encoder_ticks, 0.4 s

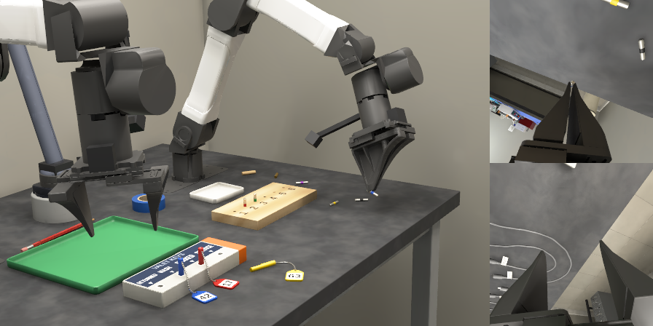R joints -2 27 62 85 91 51, 444 -285 155, 10 -3 -99, 80 60 7, 75. L joints -7 23 95 38 69 -5, 487 292 55, 42 -32 -85, 12 95 -30, 4. Camera 1117 -959 495, -56 78 -27, 81 58 -3
2021,2358,2755,3011,3087,2628,75,1971,2307,3132,2475,2828,1993,4

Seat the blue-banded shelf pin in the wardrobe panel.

2021,2358,2755,3011,3087,2628,75,1954,2307,3119,2562,2814,2112,0
